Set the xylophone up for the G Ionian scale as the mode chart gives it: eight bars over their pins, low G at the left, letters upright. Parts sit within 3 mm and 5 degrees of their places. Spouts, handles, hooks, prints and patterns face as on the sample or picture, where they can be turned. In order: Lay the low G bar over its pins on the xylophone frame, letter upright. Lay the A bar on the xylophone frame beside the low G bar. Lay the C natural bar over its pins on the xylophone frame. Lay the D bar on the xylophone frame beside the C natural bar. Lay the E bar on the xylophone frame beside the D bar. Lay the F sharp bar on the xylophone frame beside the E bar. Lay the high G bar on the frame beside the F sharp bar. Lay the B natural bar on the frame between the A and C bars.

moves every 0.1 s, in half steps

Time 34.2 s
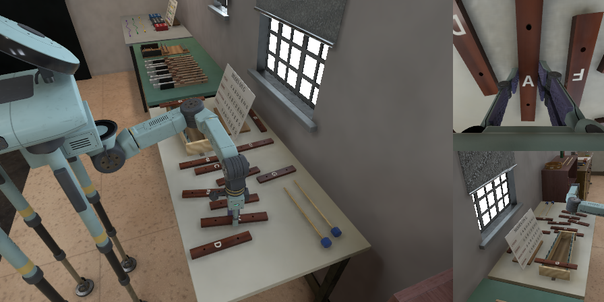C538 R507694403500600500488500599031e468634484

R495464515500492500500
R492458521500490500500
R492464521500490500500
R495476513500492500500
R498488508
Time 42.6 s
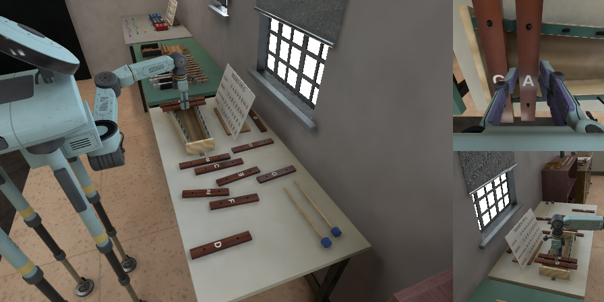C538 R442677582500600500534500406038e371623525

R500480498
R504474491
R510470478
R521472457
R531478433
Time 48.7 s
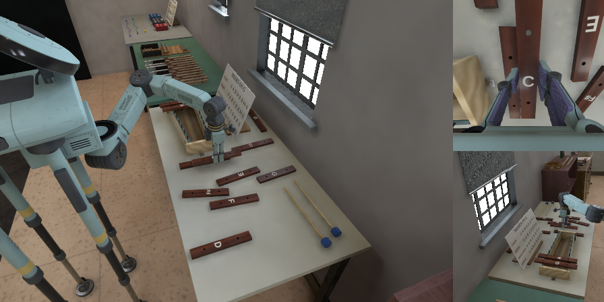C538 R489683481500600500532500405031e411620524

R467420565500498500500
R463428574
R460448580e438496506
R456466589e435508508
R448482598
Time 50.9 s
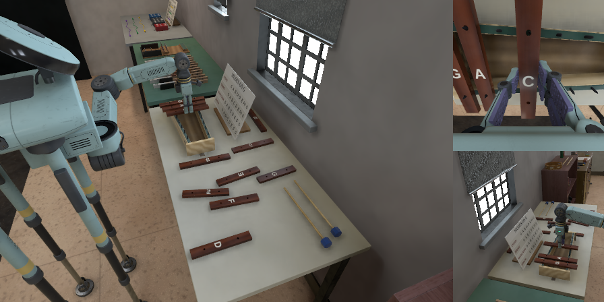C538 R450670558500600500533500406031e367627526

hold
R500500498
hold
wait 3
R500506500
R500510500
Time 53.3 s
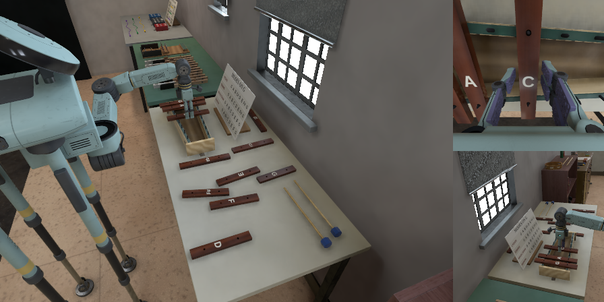C538 R450678558500600500533500406049e366630526

hold
hold
hold
R500496500
R500492500
R500482500
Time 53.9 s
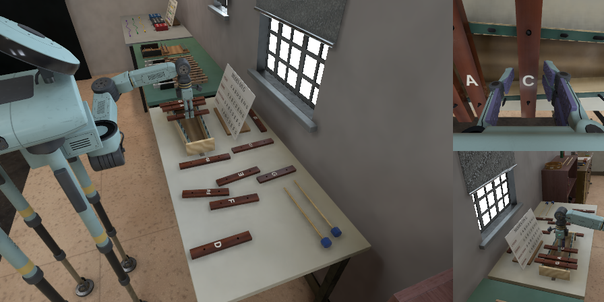C538 R450676558500600500533500406050e366630526

R499472494
R498468477
R498470459
R499476431
R503484409
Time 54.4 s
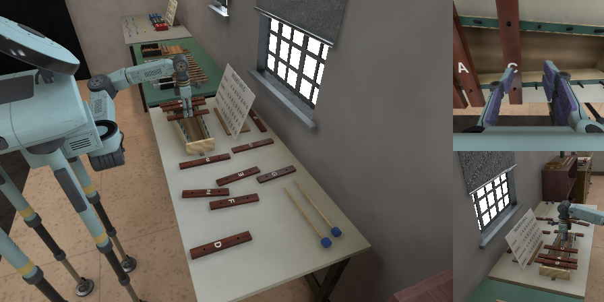C538 R450669547500600501533500406050e364625524

R509494392
R513498389
R519500383
R525500383
R526500387
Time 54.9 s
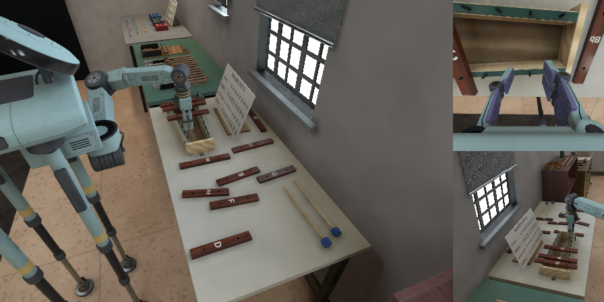C538 R454669517500600501533501406050e364621523

R528500385e540484506
R528500387
R530502386
R532506386e571494512
R532508390e585508514
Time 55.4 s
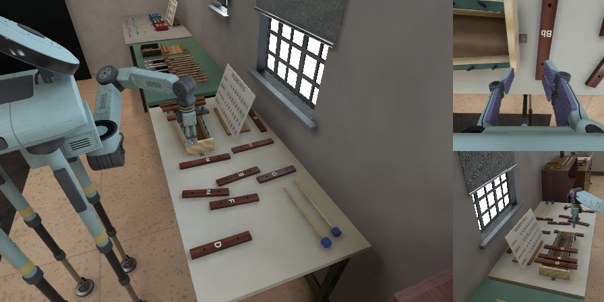C538 R462670487500600501533501406050e378616524

R534512388e594506510
R534514388e605510506
R534516386e610506499
R533518392e616512490
R534518388e622512481
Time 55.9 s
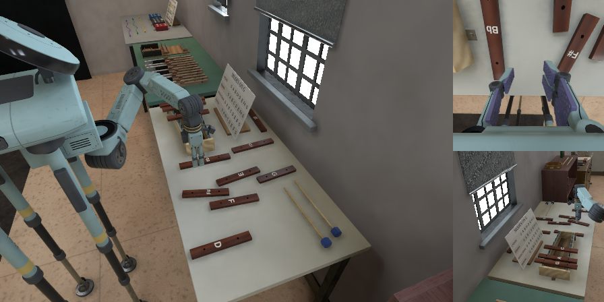C538 R469673461500600501533501406050e406617524

R533518390e616500468
R535518393e618508460
R535516393e619518452
R535518393e611508440
R535516391e600494428
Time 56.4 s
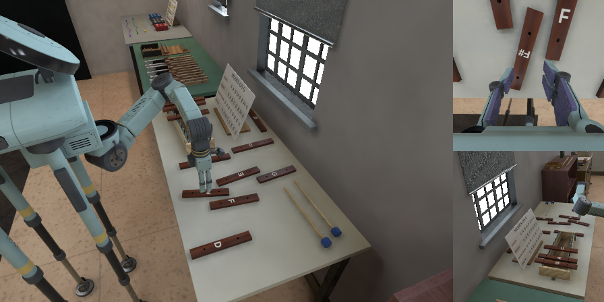C538 R479678429499600501533501406050e438619512

R536516389e603514422
R538516389e599528419
R537518393e586520415
R537518393e573508408
R537520391e566506403
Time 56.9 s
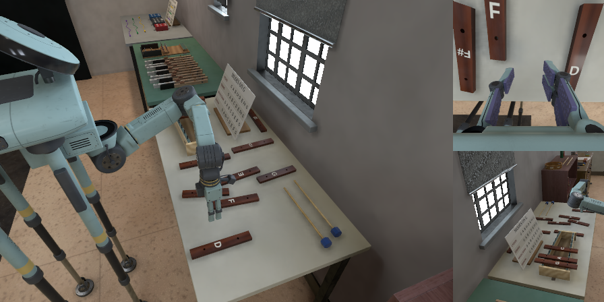C538 R489683400499600501533501406050e462622488

R537520395
R533522403
R529522422
R521518445
R514512468
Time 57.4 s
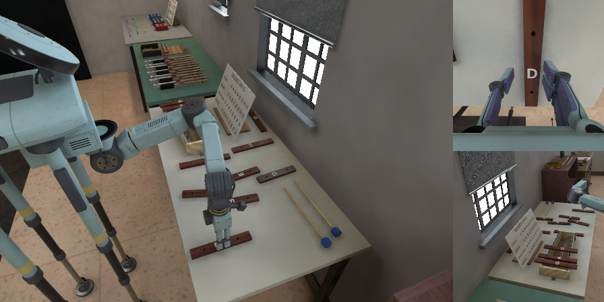C538 R495688378500600501533501406050e473625467

R509506487
R505502497
hold
hold
R500506502
R500512502
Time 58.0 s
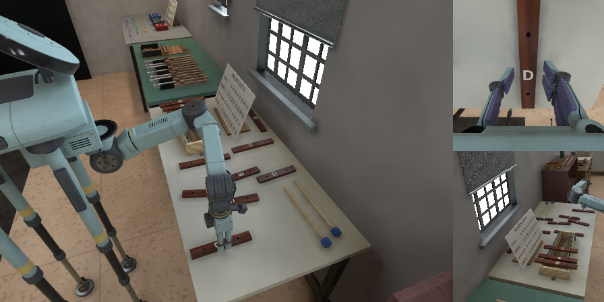C538 R496690378500600500533500406050e474625465

R500522500
R500526500
R498524500
R500516502
R500508500
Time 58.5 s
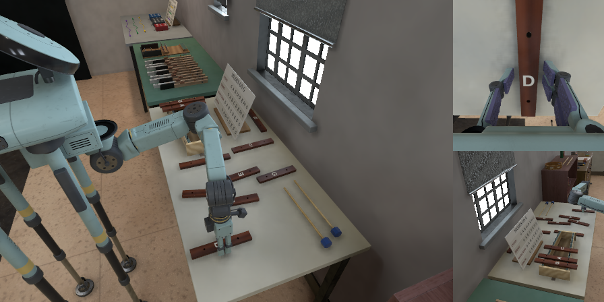C538 R496695378500600500533500406050e475628465

R500502500
hold
hold
R500500500500500500460
R500500500500500500460
R500500500500500500460
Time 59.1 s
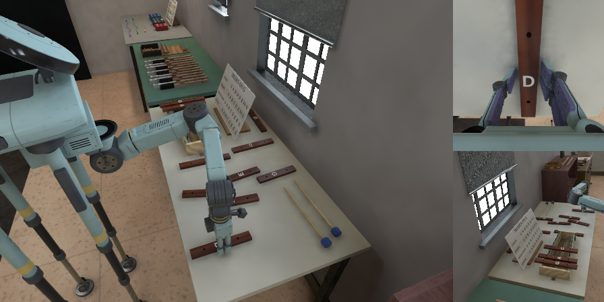C538 R496695378500600500533500406038e475628465

R500500500500500500460
R500500500500500500466
hold
hold
hold
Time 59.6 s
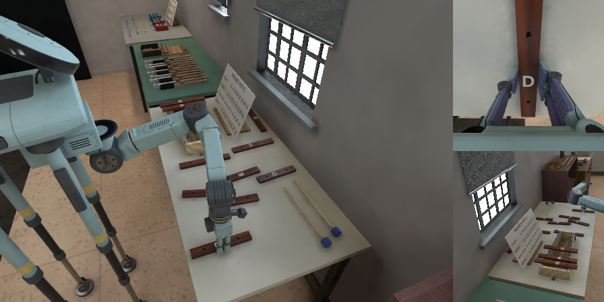C538 R496695378500600500533500406031e475628465

hold
hold
R500498500
R500494500
R498484508
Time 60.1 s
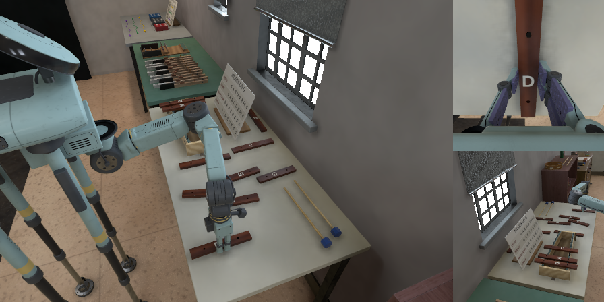C538 R496695378500600500533500406031e475628465

R495472517
R491460537
R487454559
R480456580
R475464597e454492589
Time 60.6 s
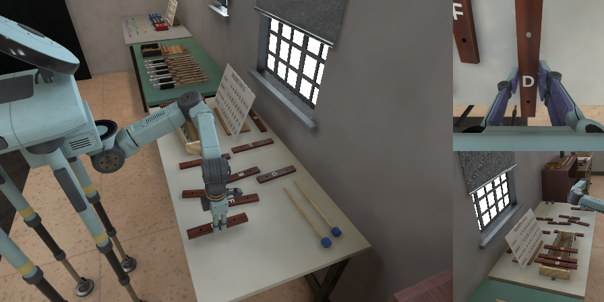C538 R493685390501600500533500406031e469622477

R473472607e444498597
R472480611
R472482611
R472484613
R472484611
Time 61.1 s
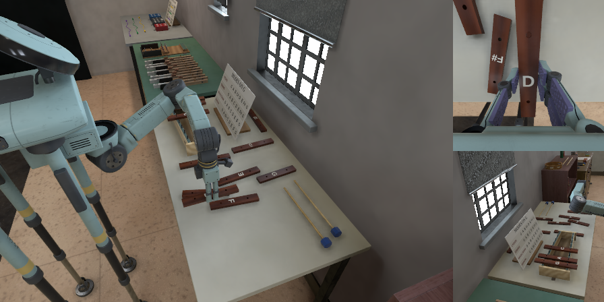C538 R485679421501600500533500406031e451622502

R472484613
R472484611e411520572
R472484613
R472484613
R472484613
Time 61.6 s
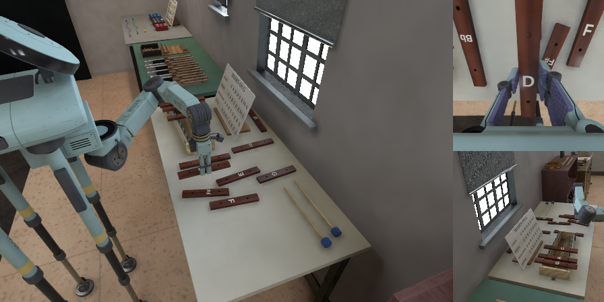C538 R478674451501600500533499406031e426626521

R472484611e397506537
R472484613e389490527
R472482615e394496520
R472482613e400492511
R474486611e406484502
